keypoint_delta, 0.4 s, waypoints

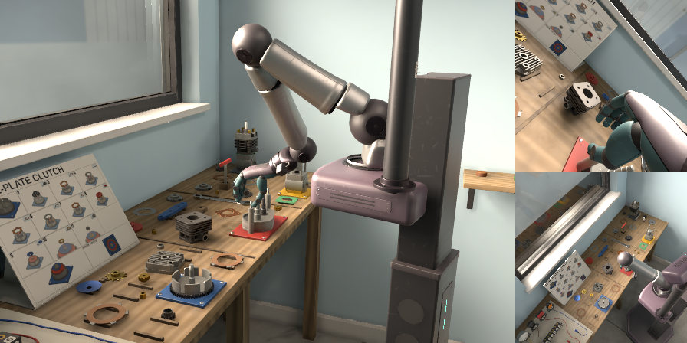R -28 486 1470, -24 96 16, -93 -27 24, 36, tips 15 22 124, 21 72 125, 4 72 125, -13 73 121, -27 75 110. Base. Camera 618, 0 26 97, 100 -1 0

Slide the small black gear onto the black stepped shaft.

R470516364449494478466482485t500500500i500500500r500499500l500500500
